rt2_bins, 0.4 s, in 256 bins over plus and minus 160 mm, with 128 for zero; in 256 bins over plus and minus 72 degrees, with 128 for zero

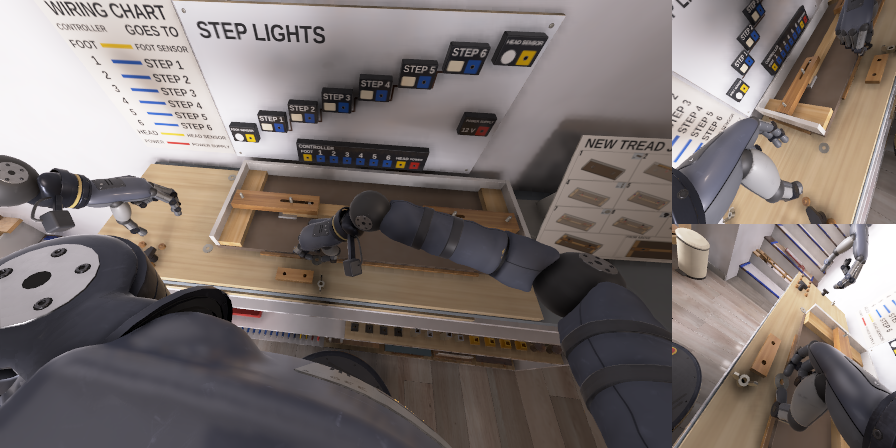R 332 189 922, 0 0 -100, -30 95 0, 9, tips 18 29 107, 18 63 108, 6 44 66, -9 41 59, -21 40 54. L 224 526 1017, 0 0 -100, -96 26 0, 62, tips 15 -8 125, 23 -85 126, 7 -85 126, -10 -40 66, -21 -39 60. Base. Head 26 56. Camera 114 32 1470, 50 25 -83, 44 -90 0

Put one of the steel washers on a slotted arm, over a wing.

0 167 78 153 128 128 109 237 128 128 128 128 128 128 128 128 129 127 128 129 128 128 129 128 128 128 128 128 128 91 128 128 128 128 128 128 128 128 128 128 128 128 128 128 128 128 128 128 128 128
